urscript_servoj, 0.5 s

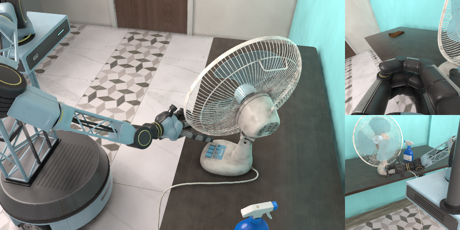R joints 62 87 50 100 51 28 -52, 780 -16 82, 55 79 -27, 77 -61 -19, 72, tips 0 30 123, 30 -25 119, 0 125 156, -30 -25 119. Torso joints 535. Camera 942 -992 976, -18 73 -66, 97 23 -1
servoj([1.0772, 1.5262, 0.8761, 1.7478, 0.8913, 0.4844, -0.9151])
rq_move(135)
set_thumb([0.000, 0.030, 0.123])
set_index([0.030, -0.025, 0.119])
set_middle([0.000, 0.125, 0.156])
set_ring([-0.030, -0.025, 0.119])
set_torso([0.535])

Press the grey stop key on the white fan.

servoj([1.2378, 1.4635, 0.8519, 1.9288, 0.8745, 0.4909, -0.9675])
rq_move(134)
set_thumb([0.000, 0.029, 0.120])
set_middle([0.000, 0.126, 0.155])
